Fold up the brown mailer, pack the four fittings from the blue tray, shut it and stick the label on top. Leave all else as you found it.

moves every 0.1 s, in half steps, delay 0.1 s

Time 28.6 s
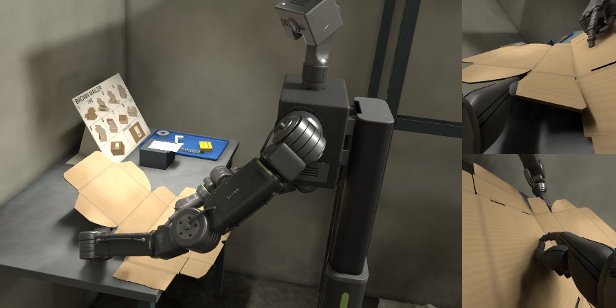C523 R475708589479598493409478464000t528565579i525596600m504534554r492531550l481532545e575675629 L425711559506592539522537410025t545412563i523379578m503371586r485378582l467396571e490653499

Li500500501
Lt503501499i500500502
Ri498493503 Li499502503
Ri498492503 Lt503500498i499501502
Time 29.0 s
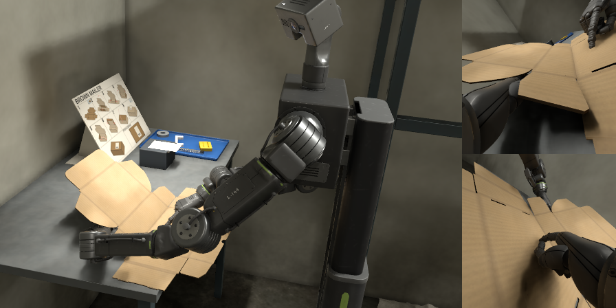C523 R475708589479598494409479464000t528565579i525596600m504534554r492531550l481532545e574675629 L425711559506592539522537410025t545413563i523379579m503371586r485378582l467396571e490653499

Ri498492503 Li499501502
Ri498491503 Lt502500498
Lt503500498
Ri498491503
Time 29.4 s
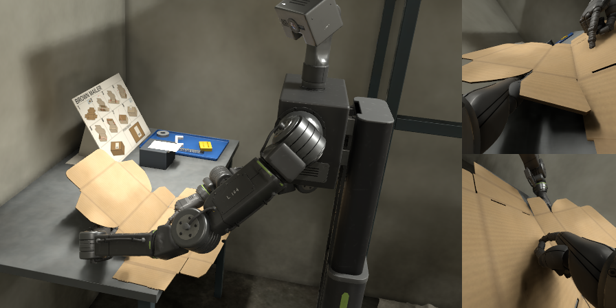C523 R475708589479598494409479464000t528565579i524595601m504534554r492531550l481532545e574675629 L425711559506592539522537410024t545412562i522380581m503371586r485378582l467396571e490653499

R504510502 Lt504501499i501500500
hold
Ri499490504
L510490501500506504500
